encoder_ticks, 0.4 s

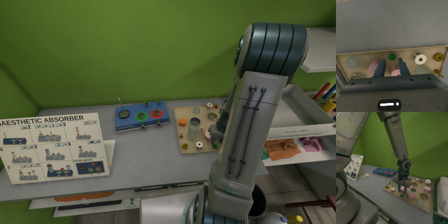R joints 22 26 -6 133 9 21 -33, 379 -166 51, 1 0 -100, 4 100 0, 35. Torso joints 592. Base. Camera 1 139 723, 67 -10 -73, -15 -99 0
2300,2343,1977,3565,2145,2286,1670,35,592,0,0,2048

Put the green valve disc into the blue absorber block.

2314,2389,1994,3568,2156,2235,1660,19,592,0,0,2048
